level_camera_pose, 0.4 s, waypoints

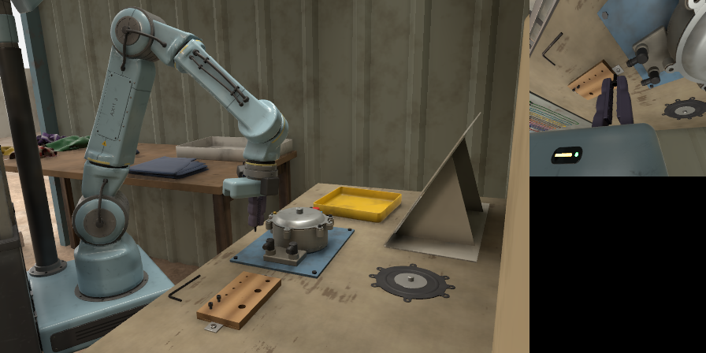R -28 297 827, -11 99 -8, 78 14 61, 7. Base. Camera 405, -1 24 97, 100 4 0
R493574457489599492578514561007 B500500500

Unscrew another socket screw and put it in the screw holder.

R484583431479597489588523542000
